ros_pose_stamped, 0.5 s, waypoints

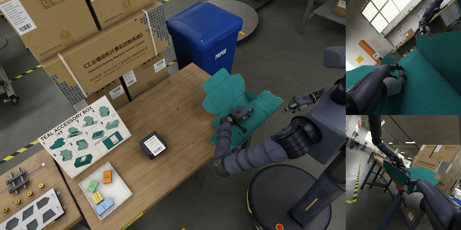R 284 -194 795, 20 58 -79, 49 64 59, 0, tips 33 78 94, 28 110 121, 6 40 64, -10 38 59, -22 38 54. L 445 11 784, 6 -44 -90, -12 89 -44, 0, tips 33 -78 94, 28 -109 122, 6 -40 64, -10 -37 58, -22 -37 54. Base. Camera -107 773 2047, 55 -28 -79, -60 -79 -14
right_pose: {position: {x: 0.2837, y: -0.1944, z: 0.7953}, orientation: {x: 0.276, y: 0.906, z: 0.322, w: 0.011}}
right_gripper: {position: 0.0000}
right_thumb: {thumb_x: 0.0328, thumb_y: 0.0780, thumb_z: 0.0943}
right_index: {index_x: 0.0284, index_y: 0.1100, index_z: 0.1215}
right_middle: {middle_x: 0.0057, middle_y: 0.0398, middle_z: 0.0639}
right_ring: {ring_x: -0.0097, ring_y: 0.0377, ring_z: 0.0587}
right_little: {little_x: -0.0222, little_y: 0.0377, little_z: 0.0541}
left_pose: {position: {x: 0.4447, y: 0.0107, z: 0.7844}, orientation: {x: -0.067, y: 0.972, z: -0.226, w: 0.018}}
left_gripper: {position: 0.0000}
left_thumb: {thumb_x: 0.0326, thumb_y: -0.0785, thumb_z: 0.0936}
left_index: {index_x: 0.0284, index_y: -0.1089, index_z: 0.1216}
left_middle: {middle_x: 0.0056, middle_y: -0.0402, middle_z: 0.0640}
left_ring: {ring_x: -0.0100, ring_y: -0.0373, ring_z: 0.0584}
left_little: {little_x: -0.0221, little_y: -0.0372, little_z: 0.0542}
base: {forward: 0.0000, left: 0.0000, turn_left: 0.000}

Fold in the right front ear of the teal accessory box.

right_pose: {position: {x: 0.3038, y: -0.1960, z: 0.7889}, orientation: {x: 0.252, y: 0.908, z: 0.330, w: 0.048}}
right_thumb: {thumb_x: 0.0328, thumb_y: 0.0780, thumb_z: 0.0942}
right_index: {index_x: 0.0278, index_y: 0.1104, index_z: 0.1211}
right_middle: {middle_x: 0.0058, middle_y: 0.0400, middle_z: 0.0647}
right_ring: {ring_x: -0.0097, ring_y: 0.0373, ring_z: 0.0586}
right_little: {little_x: -0.0221, little_y: 0.0377, little_z: 0.0540}
left_pose: {position: {x: 0.4414, y: 0.0134, z: 0.7731}, orientation: {x: -0.064, y: 0.973, z: -0.220, w: 0.020}}
left_thumb: {thumb_x: 0.0336, thumb_y: -0.0635, thumb_z: 0.1055}
left_index: {index_x: 0.0284, index_y: -0.1098, index_z: 0.1216}
left_middle: {middle_x: 0.0057, middle_y: -0.0407, middle_z: 0.0641}
left_ring: {ring_x: -0.0101, ring_y: -0.0375, ring_z: 0.0582}
left_little: {little_x: -0.0218, little_y: -0.0373, little_z: 0.0542}
